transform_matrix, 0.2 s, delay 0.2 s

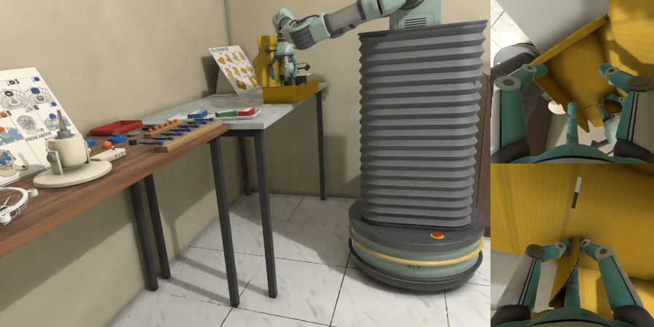R 566 -191 775, -1 -4 -100, 38 92 -4, 0, tips 0 -9 145, 6 3 144, -4 3 144. L 542 -16 874, 4 0 -100, 99 -11 4, 88, tips 0 54 147, 44 -26 146, -44 -25 146. Base. Camera 65 1673 1029, 37 -88 -30, -93 -36 -10
right matrix: -0.925 0.380 -0.013 0.566 0.381 0.924 -0.035 -0.191 -0.001 -0.038 -0.999 0.775; gripper: 0.000; thumb: 0.000 -0.009 0.145; index: 0.006 0.003 0.144; middle: -0.004 0.003 0.144
left matrix: 0.105 0.994 0.041 0.542 0.994 -0.105 -0.003 -0.016 0.001 0.041 -0.999 0.874; gripper: 0.088; thumb: 0.000 0.054 0.147; index: 0.044 -0.026 0.146; middle: -0.044 -0.025 0.146
base: 0.000 0.000 0.000

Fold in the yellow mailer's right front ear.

right matrix: -0.925 0.378 -0.041 0.560 0.379 0.925 -0.032 -0.189 0.026 -0.045 -0.999 0.758; gripper: 0.038; thumb: 0.000 0.018 0.125; index: -0.027 -0.016 0.113; middle: 0.027 -0.015 0.113
left matrix: 0.105 0.994 -0.001 0.540 0.994 -0.105 0.003 -0.039 0.003 -0.002 -1.000 0.801; gripper: 0.071; thumb: 0.000 0.049 0.147; index: 0.044 -0.025 0.147; middle: -0.043 -0.025 0.146
